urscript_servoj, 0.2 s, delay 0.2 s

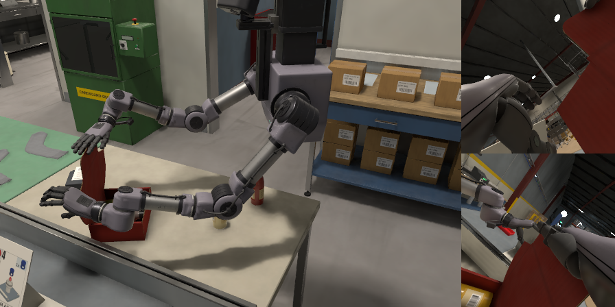R joints 55 -5 60 55 -83 -58, 701 -26 271, 15 45 -88, 28 83 48, 30, tips 55 104 74, 30 143 97, 5 155 101, -20 145 97, -44 122 85. L joints 35 6 69 86 -18 -77, 792 209 240, 87 -25 -44, -42 12 -90, 66, tips 15 -6 124, 24 -87 125, 5 -88 125, -14 -87 122, -36 -87 109. Torso joints 583. Base. Camera 353 1240 966, -9 -87 -49, -99 11 -1
servoj([0.9641, -0.0936, 1.0474, 0.9597, -1.4457, -1.0068]) # right
rq_move(176) # right
set_thumb([0.055, 0.104, 0.074]) # right
set_index([0.030, 0.143, 0.097]) # right
set_middle([0.005, 0.155, 0.101]) # right
set_ring([-0.020, 0.145, 0.097]) # right
set_little([-0.044, 0.122, 0.085]) # right
servoj([0.6124, 0.1071, 1.2089, 1.5094, -0.3159, -1.3504]) # left
rq_move(80) # left
set_thumb([0.015, -0.006, 0.124]) # left
set_index([0.024, -0.087, 0.125]) # left
set_middle([0.005, -0.088, 0.125]) # left
set_ring([-0.014, -0.087, 0.122]) # left
set_little([-0.036, -0.087, 0.109]) # left
set_torso([0.583])
set_base([0.000, 0.000, 0.0000])

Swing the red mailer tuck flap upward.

servoj([0.7227, -0.1118, 1.2965, 0.9514, -1.3348, -1.2620]) # right
rq_move(178) # right
set_thumb([0.055, 0.104, 0.075]) # right
set_index([0.030, 0.143, 0.098]) # right
set_middle([0.005, 0.152, 0.103]) # right
set_little([-0.045, 0.122, 0.085]) # right
servoj([0.6164, 0.1064, 1.2056, 1.5099, -0.3149, -1.3518]) # left
set_index([0.024, -0.088, 0.125]) # left
set_little([-0.037, -0.088, 0.109]) # left
